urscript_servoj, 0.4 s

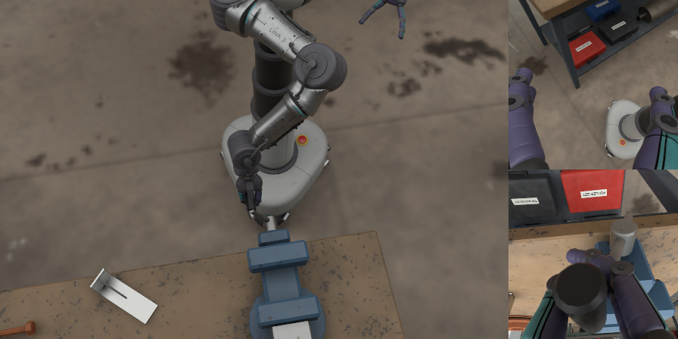R joints 96 3 -57 112 -58 54 5, 244 -434 985, 26 -23 -94, 71 71 2, 0, tips 0 11 88, 8 -13 90, -8 -12 90. L joints 132 41 17 134 66 -16 -80, 257 69 1097, 12 -81 -57, -99 -10 -8, 83, tips 0 50 96, 8 -49 97, -8 -49 97. Torso joints 479. Camera 532 -773 2137, -27 32 -91, 81 59 -3
servoj([1.6687, 0.0550, -0.9890, 1.9616, -1.0040, 0.9369, 0.0850]) # right
rq_move(255) # right
set_thumb([0.000, 0.011, 0.088]) # right
set_index([0.008, -0.013, 0.090]) # right
set_middle([-0.008, -0.012, 0.090]) # right
servoj([2.3062, 0.7185, 0.2914, 2.3467, 1.1499, -0.2814, -1.4007]) # left
rq_move(0) # left
set_thumb([0.000, 0.050, 0.096]) # left
set_index([0.008, -0.049, 0.097]) # left
set_middle([-0.008, -0.049, 0.097]) # left
set_torso([0.479])

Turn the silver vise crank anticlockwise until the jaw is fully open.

servoj([1.6773, -0.1971, -0.8172, 1.8315, -1.0260, 0.6614, 0.3963]) # right
set_thumb([0.000, 0.022, 0.079]) # right
set_index([0.008, -0.023, 0.082]) # right
set_middle([-0.008, -0.023, 0.081]) # right
servoj([2.3061, 0.7159, 0.2919, 2.3454, 1.1495, -0.2831, -1.3987]) # left
